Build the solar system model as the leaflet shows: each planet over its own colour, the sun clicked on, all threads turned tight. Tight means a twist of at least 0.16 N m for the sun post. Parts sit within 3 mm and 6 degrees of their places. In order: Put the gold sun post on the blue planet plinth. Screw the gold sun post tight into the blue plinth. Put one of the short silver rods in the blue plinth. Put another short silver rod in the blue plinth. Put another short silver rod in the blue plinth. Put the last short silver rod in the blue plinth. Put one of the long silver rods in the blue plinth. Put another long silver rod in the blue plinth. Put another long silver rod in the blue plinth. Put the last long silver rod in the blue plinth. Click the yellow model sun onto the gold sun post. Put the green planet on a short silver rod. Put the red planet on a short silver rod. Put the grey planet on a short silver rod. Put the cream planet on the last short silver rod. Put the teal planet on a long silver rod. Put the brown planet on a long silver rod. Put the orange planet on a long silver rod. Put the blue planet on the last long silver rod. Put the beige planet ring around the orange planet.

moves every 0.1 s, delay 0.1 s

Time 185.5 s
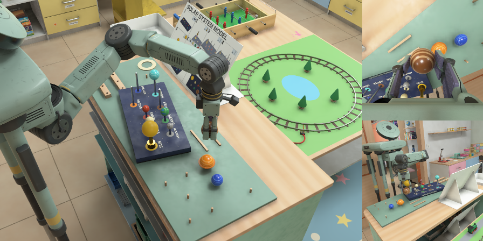C544 R518721470501600500492500400054e444670522

R466491544
R465490545e456503524
R465490544
R465490545
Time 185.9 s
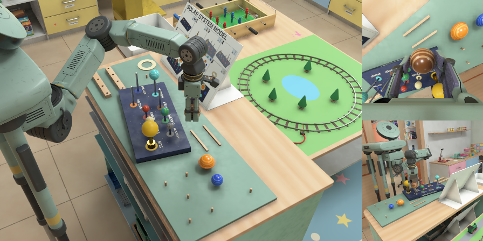C544 R504717488501600500492500400054e426669533

R466490545
R466490544
R466491544
R465494544
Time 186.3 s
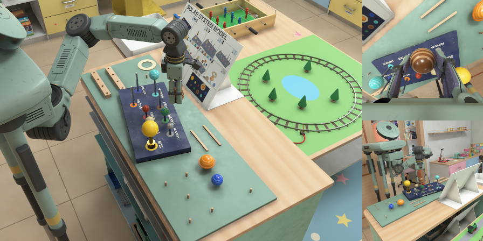C544 R490713506501600500492500400054e407670539

R468497541
R476506531
R485513520
R493512509
